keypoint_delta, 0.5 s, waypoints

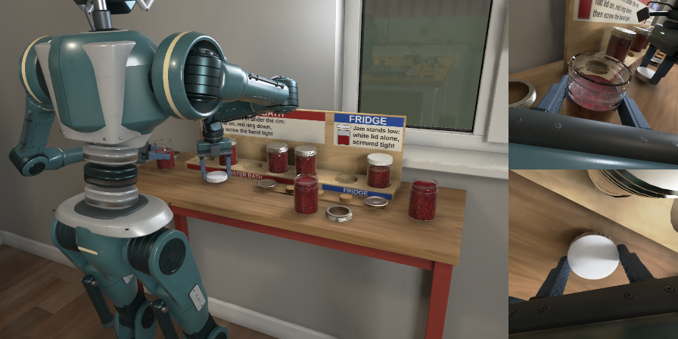R -152 506 1287, 0 100 -1, 99 1 17, 71. L -345 471 1437, 98 18 13, 13 1 -99, 67. Base. Camera 531, -2 36 93, 100 5 0

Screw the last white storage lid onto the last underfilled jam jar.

R437356500512500490488501508 L570479424466501427524501403
